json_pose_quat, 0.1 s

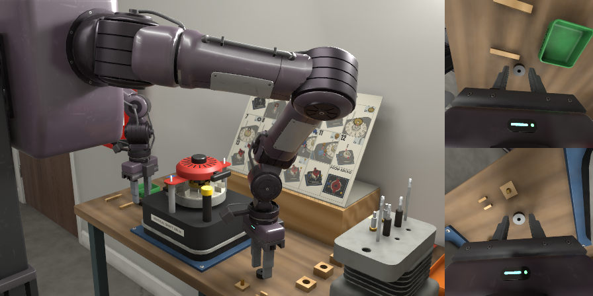R 375 -257 29, 0 0 -100, 36 93 0, 40. L 420 261 31, -1 0 -100, 99 15 -1, 40. Base. Camera -332 -818 598, 68 66 -30, 70 -72 0
{"right": {"position": [0.375, -0.257, 0.029], "rotation": [0.001, -0.185, -0.983, 0.000], "gripper": 0.040}, "left": {"position": [0.420, 0.261, 0.031], "rotation": [0.002, -0.650, -0.760, 0.002], "gripper": 0.040}, "base": [0.000, 0.000, 0.000]}

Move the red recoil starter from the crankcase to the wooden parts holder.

{"right": {"position": [0.375, -0.256, 0.062], "rotation": [0.001, -0.246, -0.969, 0.000]}, "left": {"position": [0.420, 0.256, 0.077], "rotation": [0.001, -0.652, -0.758, 0.002]}}
